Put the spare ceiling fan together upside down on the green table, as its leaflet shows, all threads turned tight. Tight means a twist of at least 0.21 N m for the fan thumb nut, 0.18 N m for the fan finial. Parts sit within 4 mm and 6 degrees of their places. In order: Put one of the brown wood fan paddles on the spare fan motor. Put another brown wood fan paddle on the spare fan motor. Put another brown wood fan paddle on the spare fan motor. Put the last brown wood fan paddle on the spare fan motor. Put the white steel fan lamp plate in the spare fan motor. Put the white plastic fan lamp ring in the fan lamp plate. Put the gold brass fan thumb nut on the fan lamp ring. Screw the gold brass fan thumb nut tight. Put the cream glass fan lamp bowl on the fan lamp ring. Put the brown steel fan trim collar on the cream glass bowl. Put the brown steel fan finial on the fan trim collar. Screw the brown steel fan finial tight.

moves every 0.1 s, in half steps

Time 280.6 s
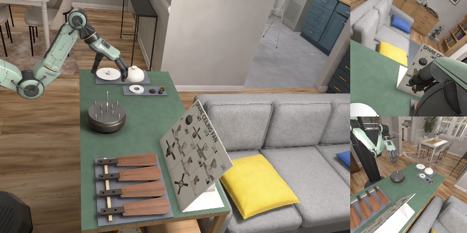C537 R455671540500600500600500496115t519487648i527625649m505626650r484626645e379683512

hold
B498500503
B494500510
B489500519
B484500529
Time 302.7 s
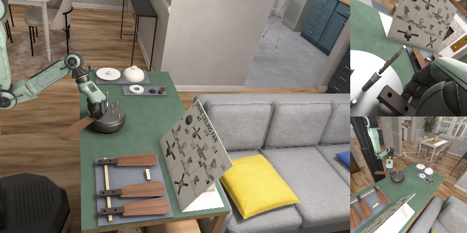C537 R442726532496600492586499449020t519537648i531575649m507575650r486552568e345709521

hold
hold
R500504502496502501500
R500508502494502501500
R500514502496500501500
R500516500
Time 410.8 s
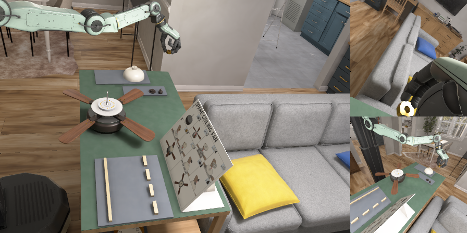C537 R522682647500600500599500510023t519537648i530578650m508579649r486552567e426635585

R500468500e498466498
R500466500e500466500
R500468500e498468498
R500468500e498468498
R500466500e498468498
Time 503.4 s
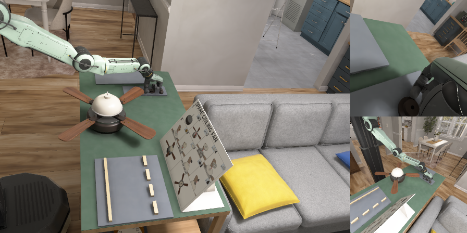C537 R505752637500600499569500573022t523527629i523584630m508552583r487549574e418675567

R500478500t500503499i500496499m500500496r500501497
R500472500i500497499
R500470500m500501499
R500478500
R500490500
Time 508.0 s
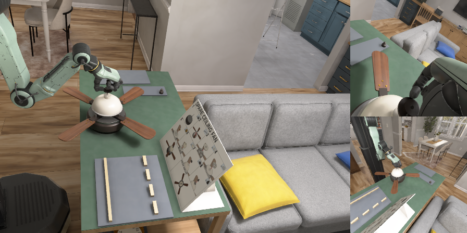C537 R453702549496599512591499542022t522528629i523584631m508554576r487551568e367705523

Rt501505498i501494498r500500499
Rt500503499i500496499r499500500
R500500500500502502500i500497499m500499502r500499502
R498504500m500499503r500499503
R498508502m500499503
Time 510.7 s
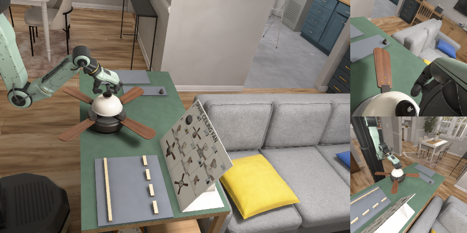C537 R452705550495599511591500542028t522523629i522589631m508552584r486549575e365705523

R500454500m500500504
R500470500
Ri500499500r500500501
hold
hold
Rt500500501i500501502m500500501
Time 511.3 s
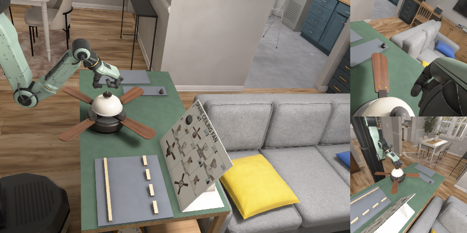C537 R452698550495599511591500542029t522523629i522589631m508552589r486548580e370704523

Rt500495509i500509511m499501514
Rt502482517i503522518m498511537
Rt502471517i504530514m499545554
Rt499473509i506524506m501569543
Rt497482501i507511500m502550521
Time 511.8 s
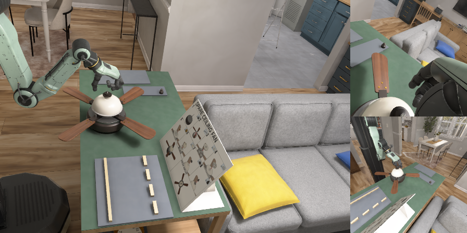C537 R452698550495599511591500542081t524499648i525619649m506579641r486548580e370704523

Rt496493499i505503500m502528502
Rt498497499m501512499
hold
R503496505500500498500t500502501i500495501m500496500
R517488526499500487500t500506501i500492501m500489500
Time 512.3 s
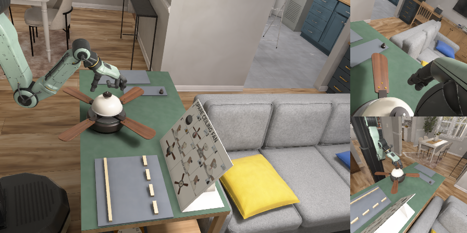C537 R452698550495599512591499542115t520487648i531623650m508624650r486548580e371704524

R535480548497500475500t500509501i500490500m500488500
R545478569498498469500t500511501i500491500m500490500
R555480581499496465500i500491499m500490500
R560486584501496465500t500506499i500490500m500489500
R562490584502496470500t499504498i500489500m500489500
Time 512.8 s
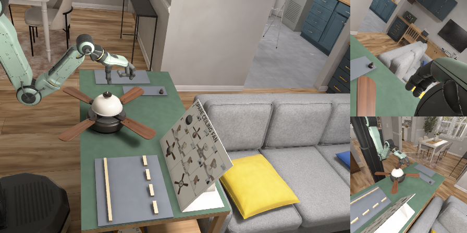C537 R467692568522597510587476544086t520501649i530607650m508605650r486548580e370704528

R564494585504496480500t499507499i500489500m500494500
R568498588504496491500t500509500i500495500m500495500
R570500588503496496500t500510500i500495500m500496500
R570502588502494498500t500501500i500499500m500499500
R568506588502494498500t500503500i500496500m500498500r500500499
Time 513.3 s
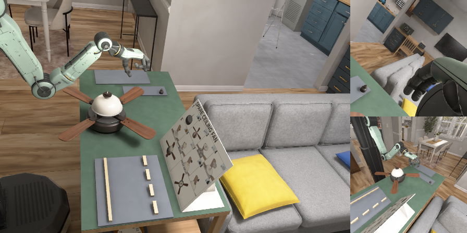C537 R485692592529595513582469547065t519512649i530596650m508596650r486548580e383699538

R568510586502496498500t500501500i500499500r501500500
R568516586502496500500t500505500r500500501
R566520583501494504500t500501500r500500501
R560520574498494512500t500504500i500498500m500498500r500500499
R556520567495496515500t500502500i501500500m500501500r500500499
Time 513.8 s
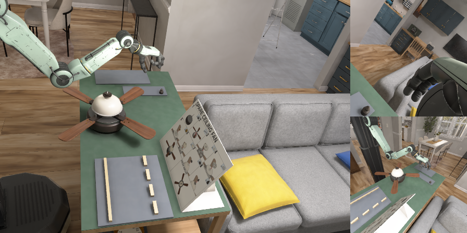C537 R503697615523596513582474551060t519515649i530594650m508594650r487548580e400688551

R549520559492496517500t500502500i500499500m500499500
R541518549491498514500t500501500i500501500m500501500r500500501
R538516545491498512500t500501500
R534518542493498513500
R533516539493498513500
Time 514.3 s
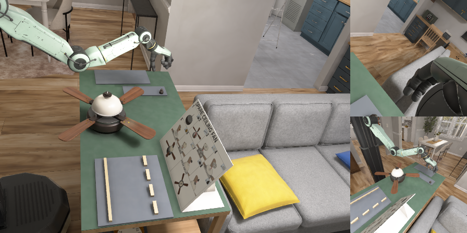C537 R513703629508600505583491555058t520517649i531595650m508595650r487548580e415670562

R530514535491498512500
R524512530494498509500
R515508517497500505500
hold
hold
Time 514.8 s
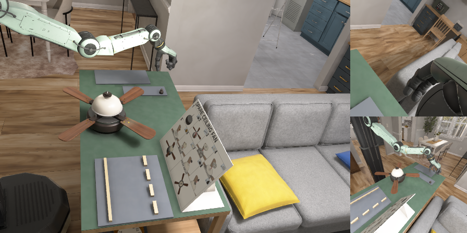C537 R518705635499600500583501556058t520517649i531595650m508595650r487548580e424656569

hold
hold
R500506500e500508500
R500518500e500520500
R500532500e500534500
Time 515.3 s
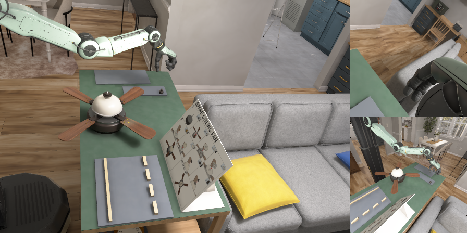C537 R518706635500600500583500556058t520517649i531595650m508595650r487548580e423658569

R500544500e500542500
R500552500e500544500
R500552500e500542500
R500544500e500540500
R500538500e500540500
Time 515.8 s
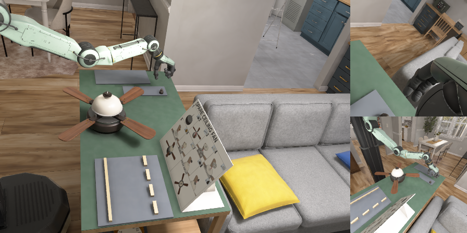C537 R518721635500600500583500556058t520517649i531595650m508595650r487548580e423670569

R500538500e500542500
R500540500e500542500
R500542500e500542500
R500542500e500542500
R498540500e500542500
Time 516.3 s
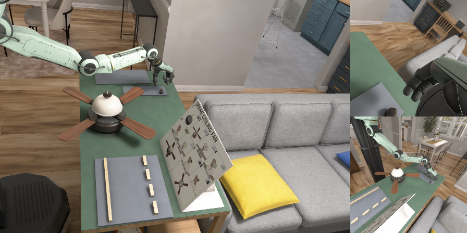C537 R518732635500600500583500556058t520517649i531595650m508595650r487548580e423682569

R500536500e500540500
R500528500e502540500
hold
R500502500
hold
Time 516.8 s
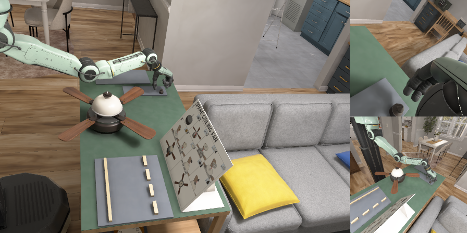C537 R518738635500600500583500556058t520517649i531595650m508595650r487548580e423689569

hold
hold
R507516508i500499500m500499500
R510530512t500504500i500496500m500496500
R508536512t500505500i500495500m500495500
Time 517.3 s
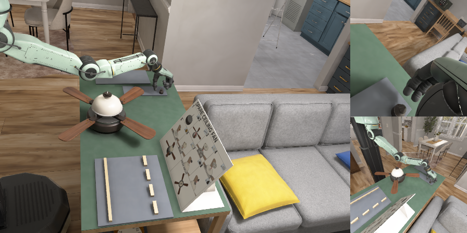C537 R519741636500600500583500556056t520518649i531593650m508593650r487548580e424686570

R507534508t500505500i500495500m500495500
R504528503t500504500i500495500m500495500
R500518502500498498500t500504500i500495500m500495500
R500508500t500504500m500497500
R500502500500500500500t500502500i500499500r500500499
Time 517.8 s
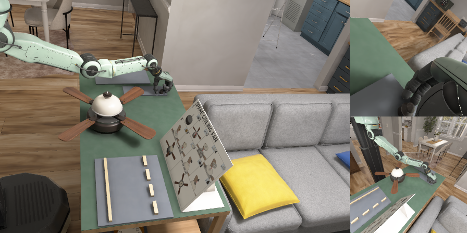C537 R520747637500600500582500557042t520524649i531585650m508585650r487548580e425684571

Rt500506499i500497499m500497499r500500498
Rt500510498i500495499m500495499r500500496
Rt501512498i500494499m500494499
Rt501514497i499493499m500493498r500500496
R500500500t501512497i499493499m500493498r500500497
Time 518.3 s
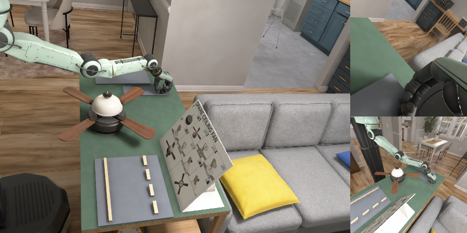C537 R520747637500600500583500556022t521538647i530579649m508579648r487549576e425684571

Rt500509498i499494499m500494499r500500497
Rt500508498i500494499m500494499r500500497
Rt500509498i500494499m500494499r500501497
Rt501511497i500494499m500493498r500501497
R500496500i499494499r500501497
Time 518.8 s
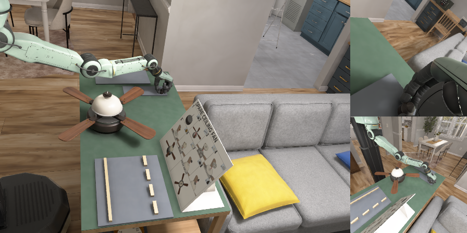C537 R520747637500600500583500556018t520539647i531576649m508577649r487549571e425684571

R500490500t501512497i499493499m499493498
R500480500r500501498
R500474500t501513497i499493498m500492498r500502499
R498472500
R500472500
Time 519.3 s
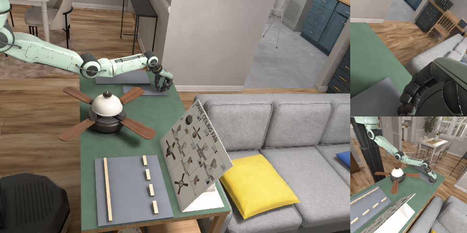C537 R520742637500600500583500556018t520538648i531575649m508576649r487552568e425685570

R500482500t501515496i499493498m499492497
hold
hold
hold
hold
R500494500
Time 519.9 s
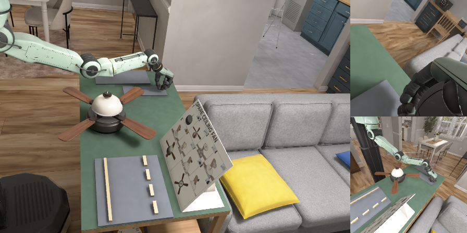C537 R520740637500600500583500556018t520539648i531575650m508576650r487552568e425684571

R500484500e500486500
R500472500e500472500
R500462500e500462500
R498456500e500460500
R500446500e500458500
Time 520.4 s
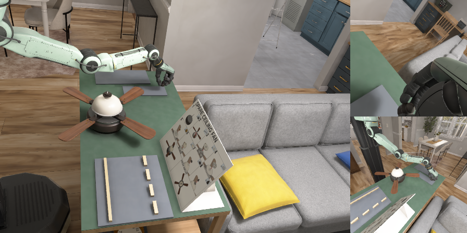C537 R520733637500600500583500556018t520539648i531575650m508576650r487552568e425677571

R500452500e500460500
R500462500e500462500
R500466500e500462500
R500464500e500462500
R500462500e500462500
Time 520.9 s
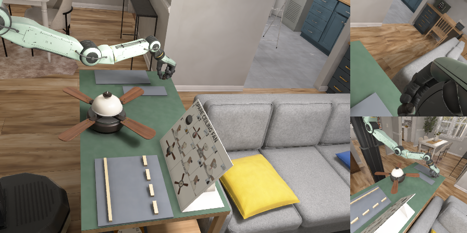C537 R520721637500600500583500556018t520539648i531575650m508576650r487552568e425666571

R498464500e500464500
R500462500e500462500
R500462500e500462500
R500462500e500462500
R500462500e500462500
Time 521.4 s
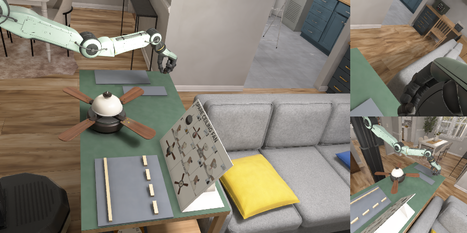C537 R520710637500600500583500556018t520539648i531575650m508576650r487552568e425656571

R500462500e500462500
R500462500e500464500
R500466500e498466500
R500466500e498466500
R498464500e498464500
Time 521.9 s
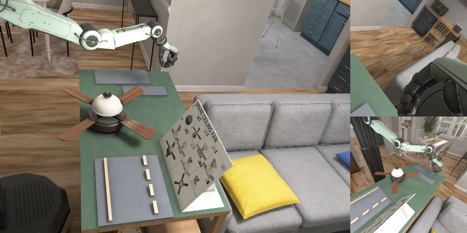C537 R520700637500600500583500556018t520539648i531575650m508576650r487552568e425646571

R500460500e500462500
R500464500e500464500
R500468498e500466500
R500474498e498466500
R500484500e498474500
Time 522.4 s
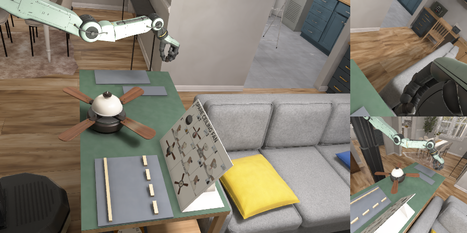C537 R520691637500600500583500556018t520539648i531575650m508576650r487552568e425636571

Re498488500
hold
hold
hold
R490498488503498495500
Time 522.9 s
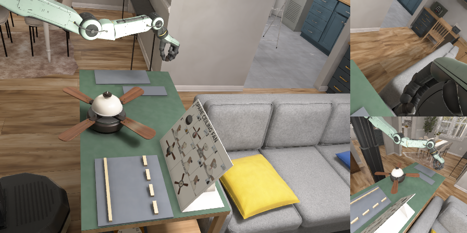C537 R520690637500600500582500557018t520539648i531575650m508576650r487552568e425634571

R482498478506496489500
R477502471506494489500
R477498471506494489500
R472502466507494485500
R467502461510492484500
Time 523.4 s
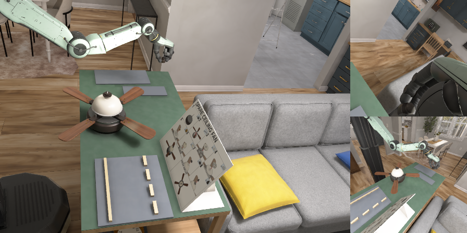C537 R514690629513599508578485561018t520539648i531575650m508576650r487552568e415654561

R464502456510490482500
R460500449508490479500
R451502439507490477500
R445504431507488475500
R438504424504484478500
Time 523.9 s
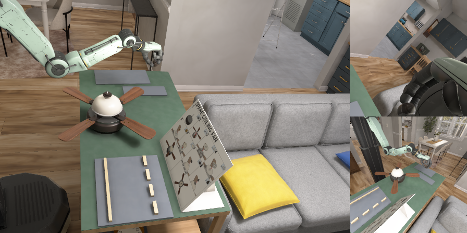C537 R503690615531593517567466565018t520539648i531575650m508576650r487552568e395674546

R434502415499484484500
R432502412494484489500
R432502412489484494500
R434502413488484498500
R434502413488484498500
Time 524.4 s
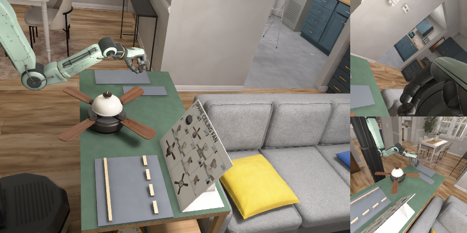C537 R485690592539590518552462576018t520539648i531575650m508576650r487552568e376684531

R434502413488484498500
R432500412486484499500
R434500415484482509500
R438502416481482521500
R447502422482484529500
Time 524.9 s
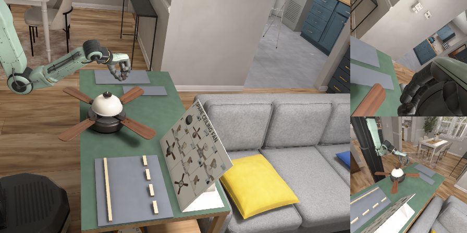C537 R465690566531594511539477589018t520539648i531575650m508576650r487552568e366687524

R452504427483486533500
R455508431482486537500
R460514438484486536500t502515496m500491497
R469524455490488529500
R481530472494492521500
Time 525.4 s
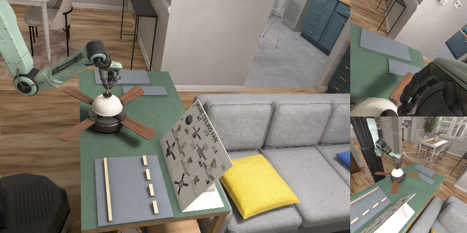C537 R453695550504600502532497595018t521538648i531575650m508575650r487552568e374685522

R493522486495496513500
R499506496
hold
hold
R498504500498502500500
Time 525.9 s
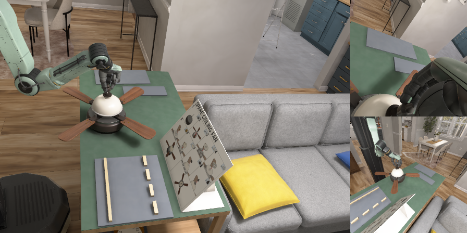C537 R452696549500600500531500595018t521538648i531575650m508575650r487552568e376685521

R498508502
R498512502
R500514502
hold
R500502500
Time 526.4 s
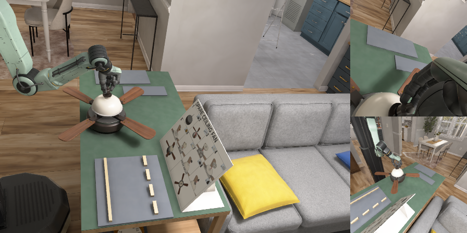C537 R452699549500600499532501595017t521538648i531575650m508575650r487552568e374686522

hold
hold
R500504500
R500508500
R500506500
R500506500500506500500
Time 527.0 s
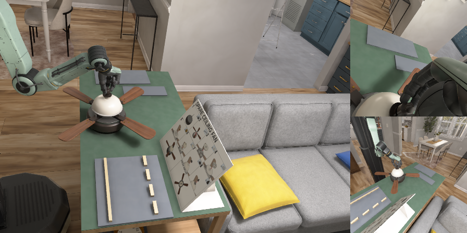C537 R452700549500600500532500595017t522538648i531575650m508574649r487552568e373686522

R500506500500540500500
R500506500500574500500t500515495m500493497
R500506500500586500500
R500506500500582500500
R500506500498578500500
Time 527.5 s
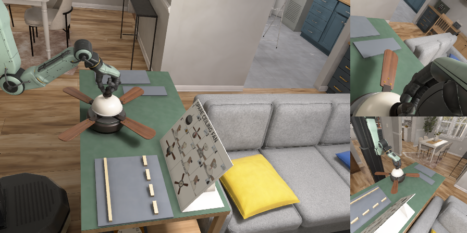C537 R452700549499600500584501555017t521538648i531575650m508575649r487552568e359688523

R500506500498576498500
R500504500498574498500
R500504498500572500500
R500506498500572500500
R500506500498572500500
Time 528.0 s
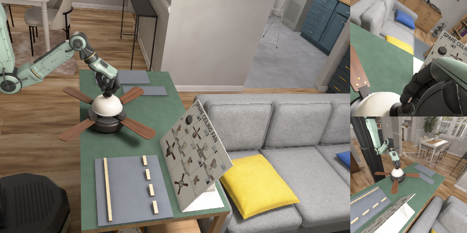C537 R452700549500600500599500488017t521538648i531575649m508575649r487552568e353689524

R500504498498572500500
R500504498498576500500
R500506498498584500500
R500504498500570502500
R500504498500536502500
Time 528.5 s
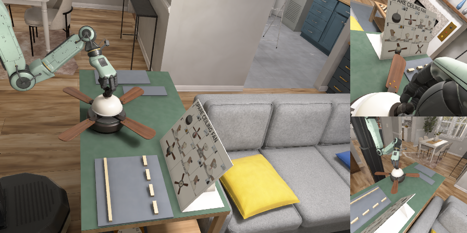C537 R452700550501600500573499432017t521538648i531575649m508575649r487552568e363687530

hold
hold
R498504498500498502500t500513496i499495499m500494498
R498504498500496502500t500505499i499498500m500498500
R498504498500496500500t500499500i500500499m500501500
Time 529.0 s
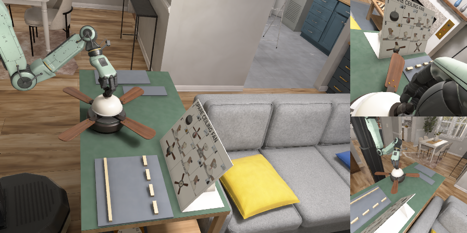C537 R452700550500600500571500430018t521538648i531575650m508575649r487552568e364687531

R498504498500494500500i500500499
R498504498498488502500t500499500i500501500
R500502498500478500500m500501500
R500500498500452500500t500498500i500502500m500503500
R498498498500430500500t499495500i500505500m500506500r500499503
